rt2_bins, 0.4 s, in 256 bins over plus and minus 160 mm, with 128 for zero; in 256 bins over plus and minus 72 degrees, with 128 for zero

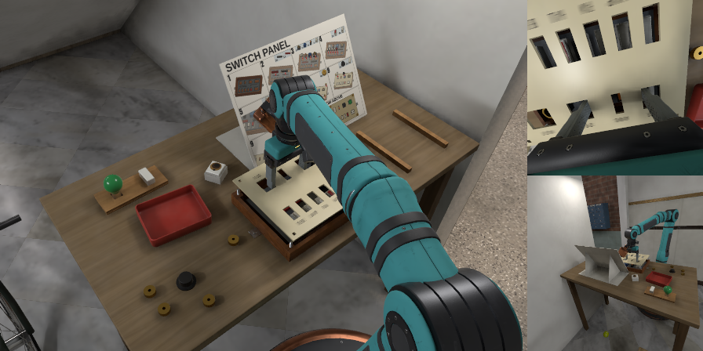R 402 -247 925, 0 0 -100, 22 98 0, 88. Base. Camera -13 387 1710, 42 -55 -72, -78 -62 2

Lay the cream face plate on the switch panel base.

0 128 129 119 128 128 128 72 128 128 128
